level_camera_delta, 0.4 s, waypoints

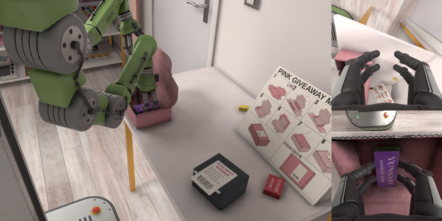R -67 655 956, 0 100 0, -43 0 90, 45, tips 19 -30 146, 18 31 146, -18 31 146, -18 -31 146. L -111 543 1235, 35 93 -15, 66 -13 74, 31, tips 18 24 146, 18 -23 147, -18 -24 146, -18 24 146. Base. Camera 1434, 1 58 82, 100 -2 0

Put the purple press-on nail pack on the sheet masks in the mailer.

R500501501500500500510t500494500i500506500m500505500r500495500 L500500500500500500499t500499500i500500500m500499500r500500500 B500500500
